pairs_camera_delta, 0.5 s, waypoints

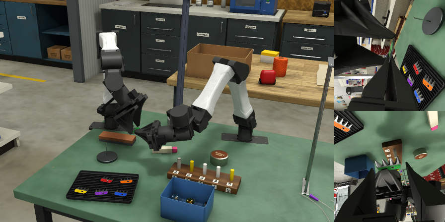R -120 59 1289, 57 80 15, 34 -41 85, 57. L -105 73 1280, -98 12 18, 18 91 38, 2. Camera 742, 1 -91 -40

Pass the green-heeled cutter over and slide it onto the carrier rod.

R: position x=-3 y=-7 z=+2 rotation rx=+0.4 ry=-0.5 rz=+0.0 grip=+1 | L: position x=+0 y=+0 z=+0 grip=-2
